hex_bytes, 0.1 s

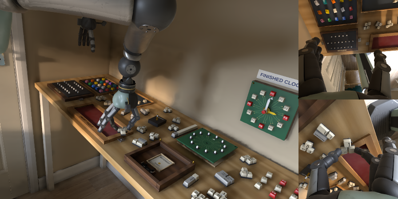R -51 436 744, -3 100 -1, -97 -3 -25, 29, tips 0 -25 145, 23 84 142, 0 22 146, -23 84 142. L -290 235 1176, 0 100 0, 52 0 -85, 126, tips 0 76 145, 23 -74 147, 0 -74 147, -23 -74 147. Base. Camera 1317, 5 39 92, 99 -12 0

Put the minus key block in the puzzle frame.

7878198008037F095CE30800800800800800800800800800800800800800800800800800800000800800800800800800800800800800800800800800800
